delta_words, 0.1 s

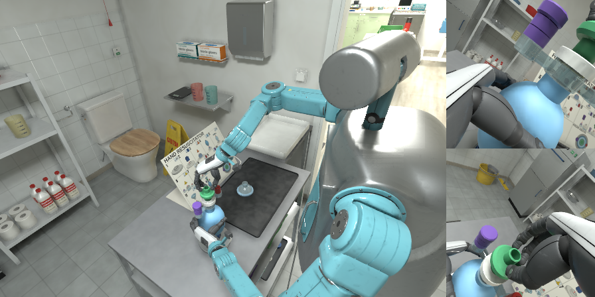R -98 625 657, -6 100 -5, -100 -5 7, 18, tips 16 31 123, 25 73 126, 5 55 123. L -106 782 645, 19 18 97, 98 0 -20, 96, tips 16 13 123, 21 -98 125, 5 -102 125. Base. Camera 936, -4 57 82, 100 7 0

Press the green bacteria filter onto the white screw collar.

R down 1 open 22t499485501i499500500m501514502 L left 1 down 1 close 13t497466505i498526501m501515500 B500500500
